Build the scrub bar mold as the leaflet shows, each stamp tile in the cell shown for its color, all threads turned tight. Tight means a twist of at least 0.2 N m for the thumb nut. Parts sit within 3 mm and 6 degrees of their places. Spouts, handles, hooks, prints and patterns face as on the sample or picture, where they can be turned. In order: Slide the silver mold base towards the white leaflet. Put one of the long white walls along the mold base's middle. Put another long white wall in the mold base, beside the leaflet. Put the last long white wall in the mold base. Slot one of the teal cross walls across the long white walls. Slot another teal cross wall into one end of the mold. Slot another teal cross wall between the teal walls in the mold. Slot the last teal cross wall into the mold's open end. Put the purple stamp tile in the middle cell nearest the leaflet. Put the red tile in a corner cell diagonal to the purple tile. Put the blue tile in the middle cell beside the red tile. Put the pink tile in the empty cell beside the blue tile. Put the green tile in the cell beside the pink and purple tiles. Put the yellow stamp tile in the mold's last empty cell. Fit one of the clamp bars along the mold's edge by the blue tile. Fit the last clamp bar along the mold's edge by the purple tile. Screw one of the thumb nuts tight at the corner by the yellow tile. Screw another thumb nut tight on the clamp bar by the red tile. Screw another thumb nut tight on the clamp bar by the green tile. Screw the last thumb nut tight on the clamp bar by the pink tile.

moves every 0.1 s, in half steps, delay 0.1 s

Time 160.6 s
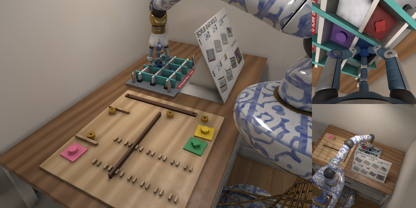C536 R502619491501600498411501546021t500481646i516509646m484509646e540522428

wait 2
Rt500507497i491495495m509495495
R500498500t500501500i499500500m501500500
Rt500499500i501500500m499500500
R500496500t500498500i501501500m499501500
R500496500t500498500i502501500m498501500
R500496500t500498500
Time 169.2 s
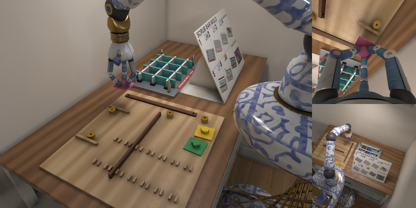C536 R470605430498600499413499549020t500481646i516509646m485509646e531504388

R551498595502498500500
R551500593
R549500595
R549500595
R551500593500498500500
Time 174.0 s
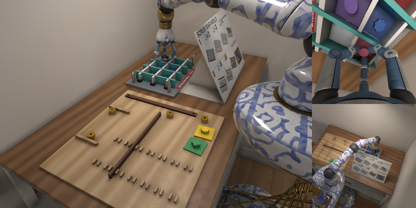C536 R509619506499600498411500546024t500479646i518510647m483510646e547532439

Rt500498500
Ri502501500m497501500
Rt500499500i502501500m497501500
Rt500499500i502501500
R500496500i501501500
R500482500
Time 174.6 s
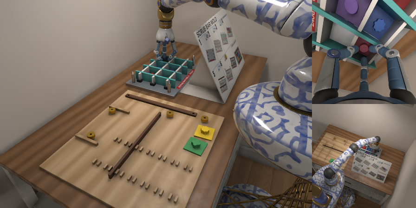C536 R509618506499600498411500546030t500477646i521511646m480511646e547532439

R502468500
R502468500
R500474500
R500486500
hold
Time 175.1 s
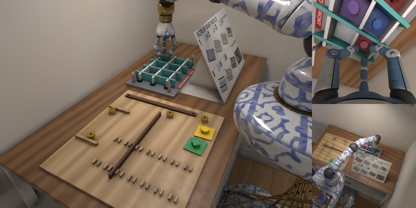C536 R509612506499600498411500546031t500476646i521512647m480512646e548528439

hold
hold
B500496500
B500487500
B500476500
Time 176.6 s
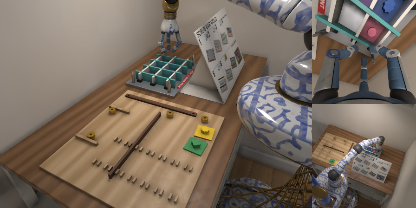C536 R515611516499600498411500546031t500476646i521512647m480512646e553528448

R499490486
R497480468t500497500i502502500m497502500
R492478440
R491482416500502500500
R491486401
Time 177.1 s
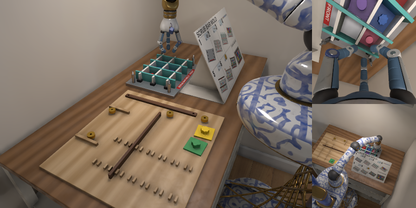C536 R514608507499600498411500546036t500474646i522513647m477513646e551518442

R492490397500502498500i501500500
R496492394500502498500
R496494394
R498496394498502499500
R500498395498504499500e501458432
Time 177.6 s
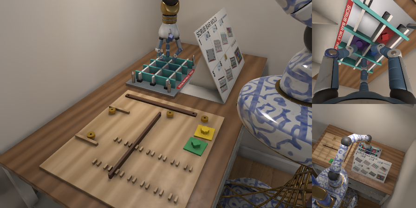C536 R512605478499600499412500547038t500473646i523513647m477513646e549498422

R502500395
R504500394
R506500396500502498500
R508500395
R510500395
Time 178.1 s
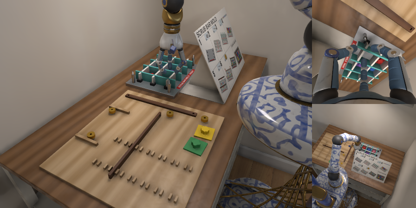C536 R513605448500600499413500549038t500473646i523513647m477513646e552487404

R513500396498502500500
R515500396
R515500396500502498500
R517502397
R519504397498502499500e523486447
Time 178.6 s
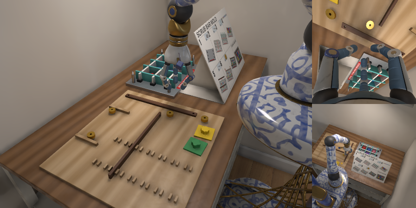C536 R517605419499600500414499551038t500473646i523513647m477513646e559479389

R521506396
R523508396500502498500
R526512399
R526516401
R527522405498502500500
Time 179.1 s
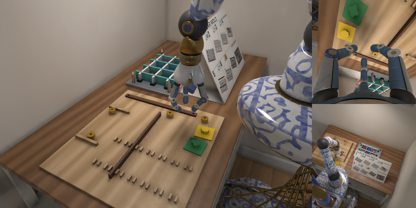C536 R524608390500600500415500552038t500473646i523513647m477513646e565476375

R527528412
R522536429
R517540451500500498500
R508534473
R502524489
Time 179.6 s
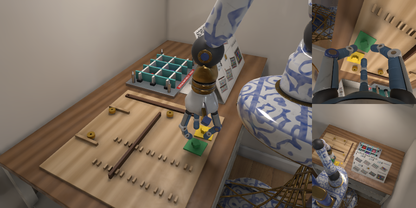C536 R530617371500600500415500553038t500473646i523513647m477513646e564479365

R501512498
hold
hold
hold
R499512502500498502500
R497524503
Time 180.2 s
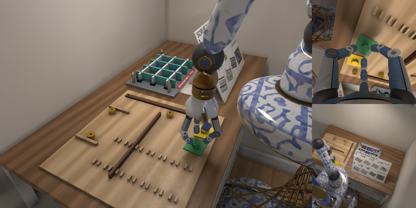C536 R530619370500600500415500553038t500473646i523513647m477513646e561481365

R497524503
R499518502500498500500
hold
R500502500
hold
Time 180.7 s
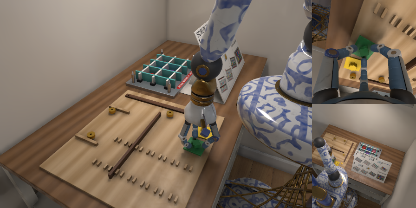C536 R530624371500600500414500552038t500473646i523513647m477513646e556484366

Rt500504500i496498500m503498500
hold
Rt500504500i496498500m503498500
Rt500504500i496497500m503498500
Rt500504500i496497500m503498500
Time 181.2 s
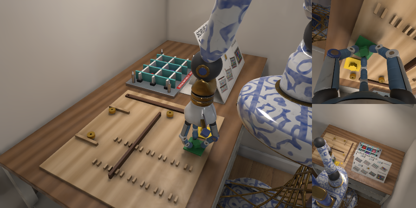C536 R530625370500600500414500552030t500477646i520511647m479512646e556484366

Rt500504500i496497500m503498500
Rt500502501i498499500m504498501
Rt500499500i500500499
Rt500501500i498499499m501500500
Rt500507497i491495496m507496496
Rt500512495i485491493m512493493
Rt500512495i485491493m513492493
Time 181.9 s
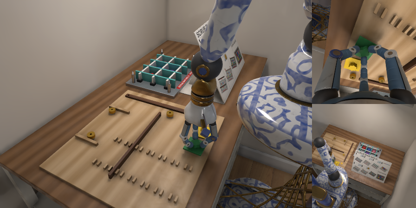C536 R530625371500600500414500552023t500480647i517510647m483510647e556484366

hold
Ri487491493
hold
hold
R498482500
R496460507
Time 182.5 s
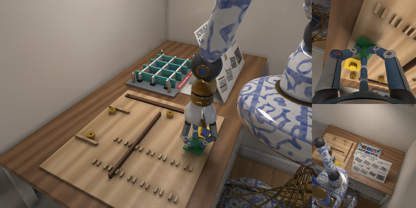C536 R530625370500600500414500552021t500481646i515510646m484509646e556484366

R486446526
R472440548
R463446570t500512494i486489492m514492492
R458458586500498500500t500514493i484488491m515491491
R456472592498498500500t500515493i483487490m517490490
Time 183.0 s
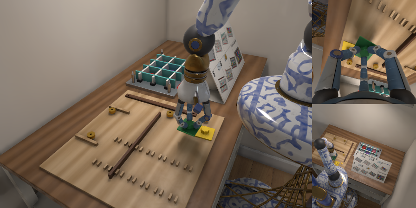C536 R524611381499600500414500551021t500481646i516509646m484509646e564477370

R457480596i482488489e476508537
R462486599t500511495i488491493m511493494
R468490600i487490493m511492494
R473492603500498502500i488491493
R479494604
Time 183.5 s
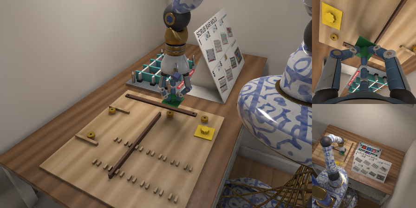C536 R513605407500600498414501551021t500481646i516509646m484509646e558480382

R485496604500498500500m511493494
R490498605
R494500606
R500500607500498502500
R507500607
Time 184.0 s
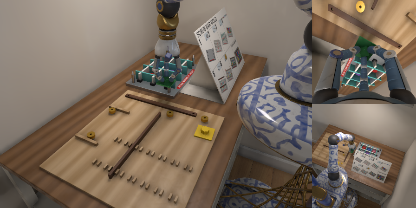C536 R509605437500600497413501549021t500481646i516509646m484509646e552485397

R512500606
R518500603500498500500e492528555
R522502604e495530557
R528504602e502530559
R534504601e506530562
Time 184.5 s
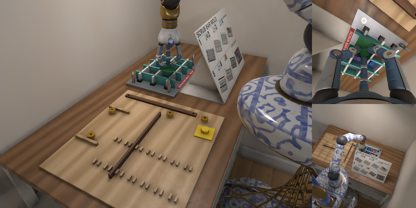C536 R512605466500600496412502548021t500481646i516509646m484509646e550493415

R537506596500498502500i489490493m510492494e510532561
R538508592t500512495i488489493m511492494
R535512578t500511495i489490493m510492494
R529514561
R519514539t500512494i488490493m511492494
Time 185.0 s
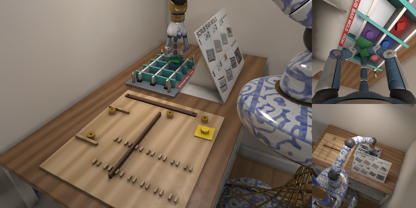C536 R522608492499600496412501547021t500481646i516509646m484509646e552502431

R511514520t500513494
R506508507500498500500
Rm511492494
R500500500
hold
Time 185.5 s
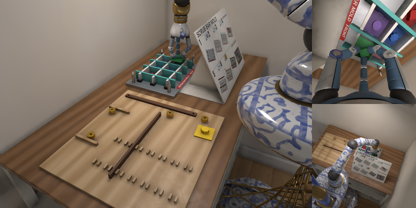C536 R525610498499600495411501546021t500481646i516508646m484509646e554506436

hold
R498502500500502498500
R496508501
R496510501500502498500
R498510500498502499500
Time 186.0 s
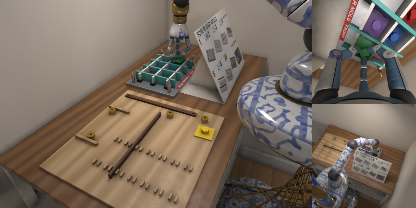C536 R525611498500600495412502547021t500481646i516508646m484509646e553507436

R500510500
R500510500500502500500
R500510500
R500508500
R500508500
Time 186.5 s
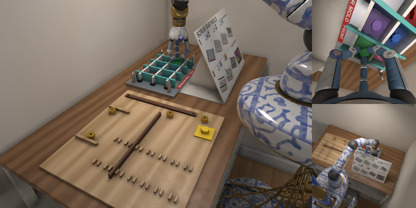C536 R524614498501600494413503548021t500481646i516508646m484509646e552509437

R500510500
R500510500
R500508500
R500508500
R500510500
